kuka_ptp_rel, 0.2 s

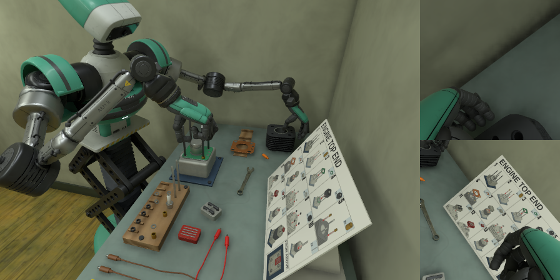R joints 69 43 -37 111 71 -91 11, 504 -131 275, 0 -1 -100, 77 64 -1, 11, tips 18 28 107, 17 65 108, 6 43 75, -10 40 66, -22 39 60. L joints 63 39 -30 53 41 -79 14, 630 437 68, -26 -7 -96, -92 -30 27, 58, tips 15 -10 124, 21 -83 126, 4 -84 125, -12 -84 122, -27 -86 109. Torso joints 246. Base. Camera 804 -564 582, -45 75 -49, 86 51 -1

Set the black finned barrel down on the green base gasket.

R: GRIP(11.7)
L: GRIP(48.9)
L: SET_thumb({thumb_x -0.1, thumb_y -3.7, thumb_z 0.0})
L: SET_index({index_x 0.1, index_y 4.5, index_z 0.0})
L: SET_middle({middle_x 0.0, middle_y 3.7, middle_z 0.0})
L: SET_ring({ring_x 0.0, ring_y 3.7, ring_z 0.0})
L: SET_little({little_x 0.0, little_y 3.3, little_z 0.0})
